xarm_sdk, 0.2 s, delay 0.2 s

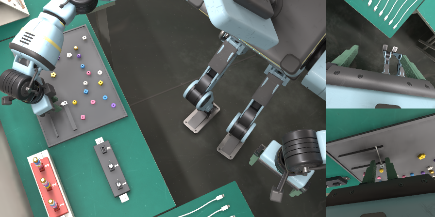R 596 -349 834, -31 14 -94, -43 -90 0, 24. L 426 284 1056, 0 0 -100, 0 -100 0, 110. Base. Camera 833 216 2099, -32 -22 -92, -64 76 4
right.set_servo_cartesian([596.2, -349.4, 833.7, -180.0, 19.8, -25.3])
right.set_gripper_position(188)
left.set_servo_cartesian([426.1, 284.0, 1055.8, -180.0, 0.0, 0.0])
left.set_gripper_position(850)
base.move(0.0, 0.0, 0.0)

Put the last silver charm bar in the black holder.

right.set_servo_cartesian([597.2, -350.0, 820.5, -180.0, 19.7, -25.3])
right.set_gripper_position(103)
base.move(0.0, -0.1, 0.0)
